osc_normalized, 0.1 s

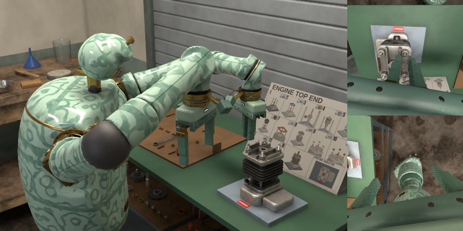R 400 -231 345, 0 0 -100, -44 -90 0, 110. L 537 94 239, 0 0 -100, -50 86 0, 17. Base. Camera 470 -1203 833, -12 92 -38, 99 12 -3

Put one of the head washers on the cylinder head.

[0.000, 0.000, 0.000, 0.000, 0.000, 0.000, -1.00, 0.007, 0.001, -0.008, 0.000, 0.000, 0.000, 0.78, 0.000, 0.000, 0.000]
